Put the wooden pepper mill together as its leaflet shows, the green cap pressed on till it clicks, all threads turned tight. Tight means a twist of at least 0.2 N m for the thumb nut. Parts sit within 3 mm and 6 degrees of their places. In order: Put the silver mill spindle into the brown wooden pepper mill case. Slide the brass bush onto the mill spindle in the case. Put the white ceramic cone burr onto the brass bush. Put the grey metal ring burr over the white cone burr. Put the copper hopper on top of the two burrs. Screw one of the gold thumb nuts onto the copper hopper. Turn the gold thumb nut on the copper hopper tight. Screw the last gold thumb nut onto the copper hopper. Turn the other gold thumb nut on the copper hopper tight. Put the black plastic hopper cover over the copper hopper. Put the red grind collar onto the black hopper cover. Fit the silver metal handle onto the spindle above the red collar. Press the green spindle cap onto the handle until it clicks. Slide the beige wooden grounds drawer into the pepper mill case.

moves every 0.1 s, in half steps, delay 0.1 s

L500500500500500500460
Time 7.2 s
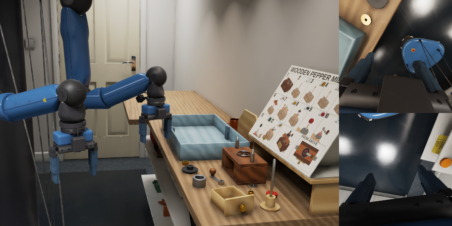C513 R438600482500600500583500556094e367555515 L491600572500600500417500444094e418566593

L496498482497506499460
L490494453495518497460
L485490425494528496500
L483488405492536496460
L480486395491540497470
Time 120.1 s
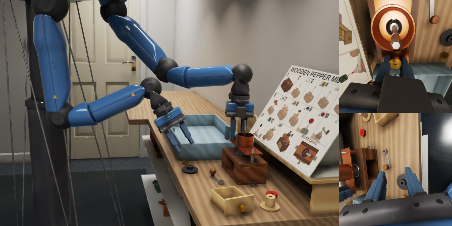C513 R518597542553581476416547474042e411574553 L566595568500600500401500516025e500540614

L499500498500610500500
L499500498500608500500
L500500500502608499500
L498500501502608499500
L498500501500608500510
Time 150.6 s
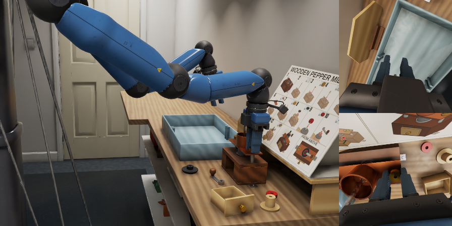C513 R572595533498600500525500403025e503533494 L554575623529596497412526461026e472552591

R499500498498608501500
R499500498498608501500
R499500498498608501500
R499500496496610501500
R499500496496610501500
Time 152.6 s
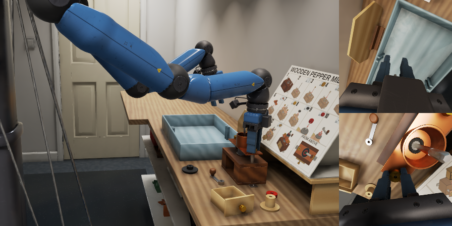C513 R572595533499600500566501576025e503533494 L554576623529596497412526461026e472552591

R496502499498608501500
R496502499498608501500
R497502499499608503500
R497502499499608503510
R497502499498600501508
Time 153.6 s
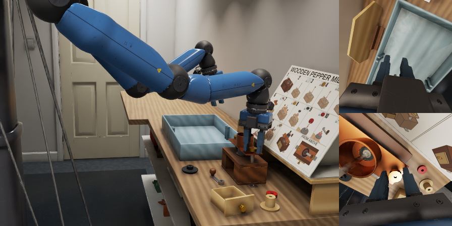C513 R572596533499600500590501456033e503534494 L554576623529596497412526461026e472552591

R500498500500392500500
R500498500502392499500
R498498501503392501500
R499500498500390500500
R500500500500390500500
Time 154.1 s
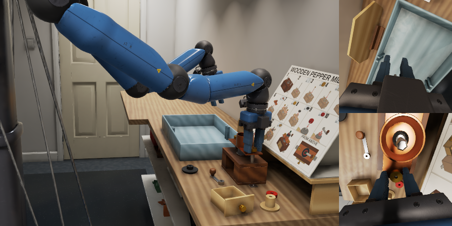C513 R571595533498600500583501556033e503534494 L554575623529596497412526461026e472552591

R500498500503392501500
R500498500503392501500
R500498500502392499500
R498498501502392499500
R497500499500392500500
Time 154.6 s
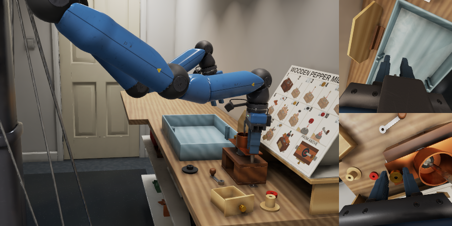C513 R572595533499600500493500600033e503533494 L554575623529596497412526461026e472552591

R500500500500392500500
R500498500503390501500
R500498500503390501500
R500500500502392499500
R500498500500392500500
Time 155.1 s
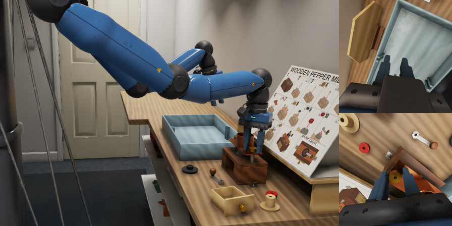C513 R572595533498600500410498544033e503533494 L554575623529596497412526461026e472552591

R499498498500392500500
R500498500502392499500
R498500501502392499500
R498500501502392499500
R499498498503392501500
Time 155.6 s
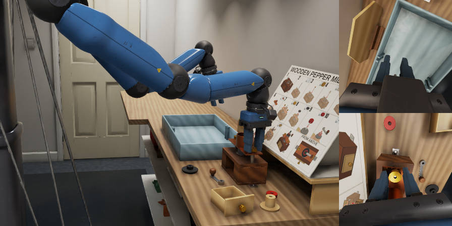C513 R572595533499600500417499445033e503533494 L554575623529596497412526461026e472552591

R499498498501392502500
R500498500502392499482
R501500502502400499500
R500500500502416499500
R500498500500450500500
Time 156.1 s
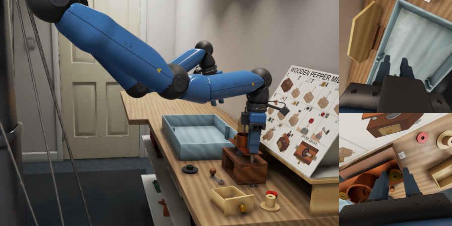C513 R572595533498600500503500400033e503533494 L554575623529596497412526461026e472552591

R499498498
R499498498500498500500
hold
hold
hold
R499498498500546500500
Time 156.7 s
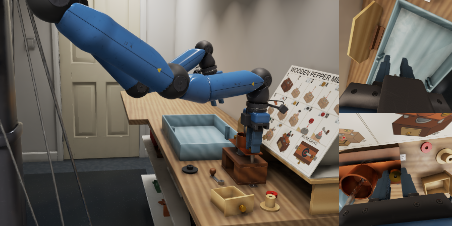C513 R572595533498600499525500403026e503533494 L554576623529596497412526461026e472552591

R499500498500594500500
R499500498497608499500
R499500498497608499500
R499500498498608501500
R499500498498608501500
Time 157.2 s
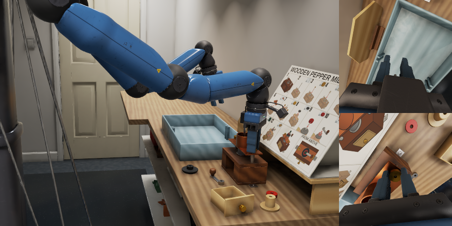C513 R572595533499600500442500419026e503534494 L554575623529596497412526461026e472552591

R499500496496610501500
R499500496496608501500
R497500497496608501500
R497500497498610501500
R497500497498610501500
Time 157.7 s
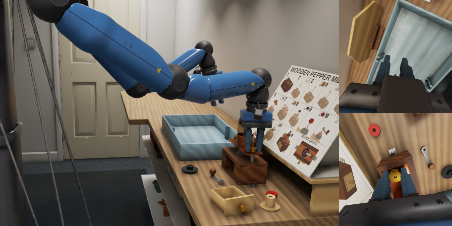C513 R572595533499600500400499509026e503534494 L554576623529596497412526461026e472552591

R497500497498608501500
R497500497498608501500
R497500497498608501500
R497500497498608501500
R497500497496608501500
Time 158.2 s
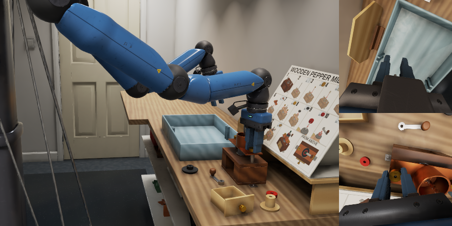C513 R572595533499600500458499591026e503534494 L554576623529596497412526461026e472552591

R497500497496610501500
R495500497498610501500
R495500497498608501500
R495500497498608501500
R496500499498608501500
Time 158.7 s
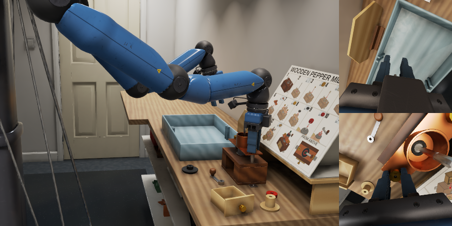C513 R572595533499600500557500582026e503534494 L555576623529596497412526461026e472552591

R496500499498608501500
R497500499498608501500
R497500499499608503500
R497500499499610503500
R497500499498608501510
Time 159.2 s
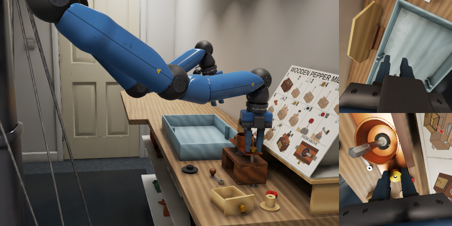C513 R572595533499600500600501492026e503534494 L554575623529596497412526461026e472552591

R497500499498598501507
R497500499499576503500
R497500499499504503500
R497500499500430500500
R500498500502398499500
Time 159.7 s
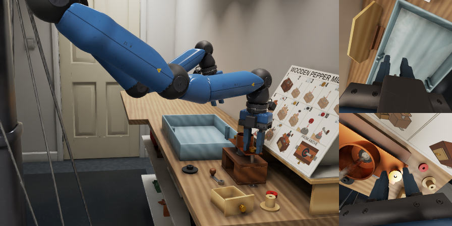C513 R571595533498600499585501448033e503533494 L554575623529596497412526461026e472552591

R500498500503392501500
R500498500502392499500
R500500500502390499500
R500500500500390500500
R500496500500392500500
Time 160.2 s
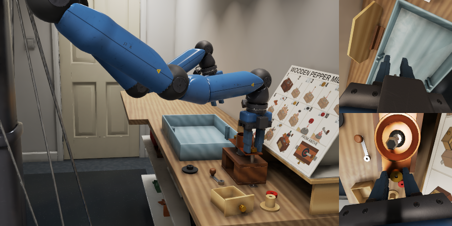C513 R572595533499600500588501547033e503534494 L554575623529596497412526461026e472552591

R498498501501392502500
R498500501503392501500
R500500500503392501500
R499500498502392499500
R500498500502392499500
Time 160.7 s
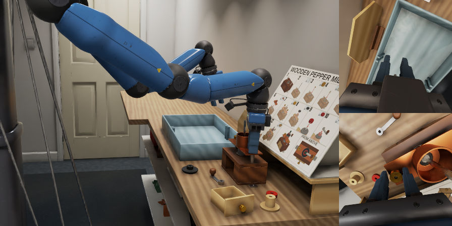C513 R572595533498600500504500600033e503533494 L554575623529596497412526461026e472552591

R500498500500392500500
R500498500500390500500
R498500501503392501500
R500500500503392501500
R499498498502392499500
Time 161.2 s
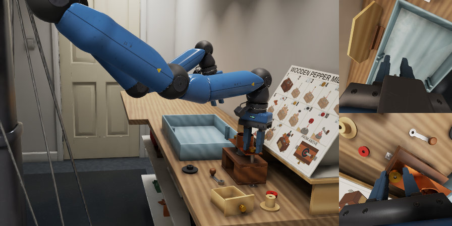C513 R571595533498600500416498554033e503533494 L554575623529596497412526461026e472552591

R499498498502392499500
R500500500500390500500
R500498500500390500500
R498498501502392499500
R500500500502392499500
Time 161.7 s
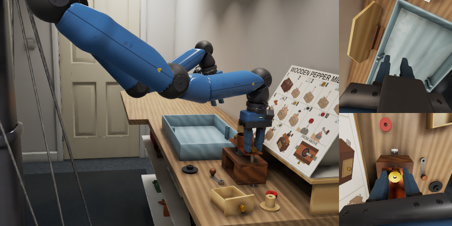C513 R572595533498600499411498454033e503533494 L554575623529596497412526461026e472552591

R500500500502392499500
R500498500503392501500
R497500499501394502482
R500500500500400500500
R500498500502414499500
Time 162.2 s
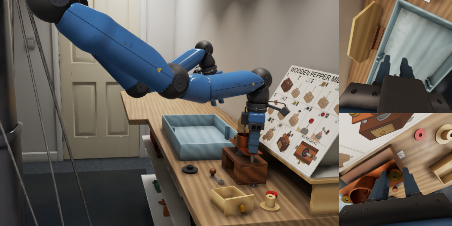C513 R571595533498600499493499400033e503533494 L554575623529596497412526461026e472552591

R500498500502450499500
hold
hold
R499500498500500500500
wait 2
R499500498498546501500
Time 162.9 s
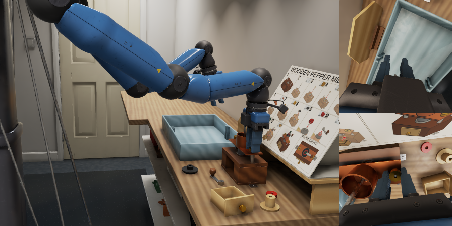C513 R572595533499600500525500403025e503533494 L554576623529596497412526461026e472552591

R499500498498594501500
R499500498497608499500
R499500498497608499500
R499500498498608501500
R499500498498608501500
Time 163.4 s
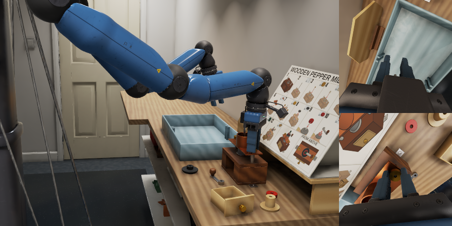C513 R572595533499600500442500419025e503534494 L554576623529596497412526461026e472552591

R499500496496608501500
R499500496496608501500
R497500497496610501500
R497500497498610501500
R497500497498608501500
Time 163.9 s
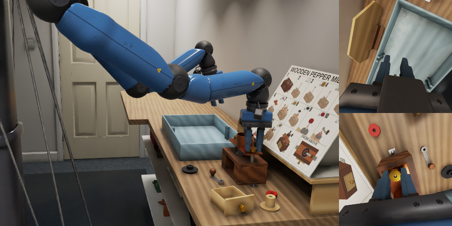C513 R572595533499600500400499510025e503533494 L554576623529596497412526461026e472552591

R497500497498608501500
R497500497498608501500
R497500497498608501500
R497500497498608501500
R497500497498610501500
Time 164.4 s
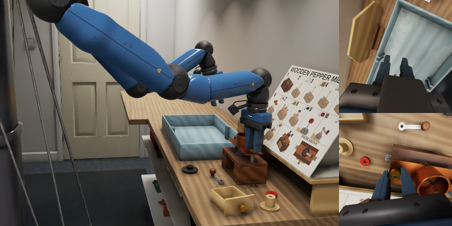C513 R572595533499600500458500591025e503534494 L554576623529596497412526461026e472552591

R497500497498608501500
R495500497498608501500
R495500497496610501500
R495500497497608503500
R496502499498608501500
